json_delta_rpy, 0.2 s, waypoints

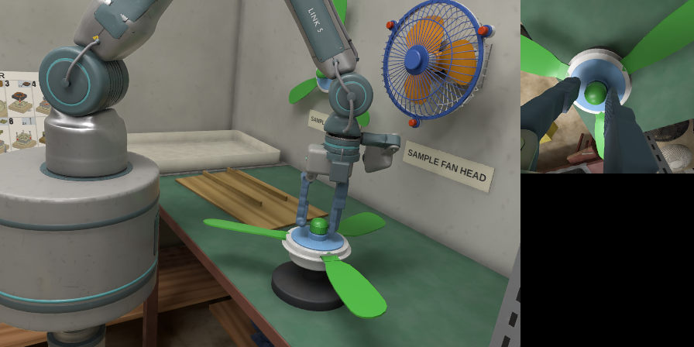R 459 -241 141, -1 -1 -100, 89 -46 0, 43. Camera 34 -916 481, 36 88 -31, 93 -34 10

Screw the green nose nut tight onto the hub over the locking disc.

{"arm": {"position": {"x": 1.8, "y": 9.3, "z": -0.5}, "rotation": {"roll": 0.4, "pitch": -0.3, "yaw": 30.0}}}
